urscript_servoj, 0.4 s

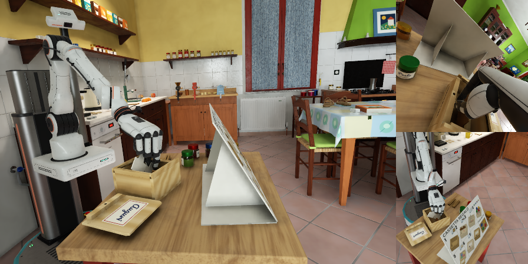R joints 6 11 117 12 10 -24, 677 -38 837, 13 -5 -99, 99 1 13, 0, tips 19 55 176, 24 73 178, 9 64 89, -14 61 78, -31 59 71. Torso joints 366. Base. Camera 1223 -592 1122, -52 82 -23, 85 52 -6
servoj([0.1046, 0.1842, 2.0357, 0.2153, 0.1724, -0.4153])
rq_move(255)
set_thumb([0.019, 0.055, 0.176])
set_index([0.024, 0.073, 0.178])
set_middle([0.009, 0.064, 0.089])
set_ring([-0.014, 0.061, 0.078])
set_little([-0.031, 0.059, 0.071])
set_torso([0.366])
set_base([0.000, 0.000, 0.0000])

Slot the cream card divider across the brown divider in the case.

servoj([0.1080, 0.1535, 2.0086, 0.1828, 0.2428, -0.4192])
set_thumb([0.023, 0.073, 0.170])
set_index([0.026, 0.055, 0.171])
set_ring([-0.015, 0.061, 0.079])
set_little([-0.030, 0.059, 0.072])
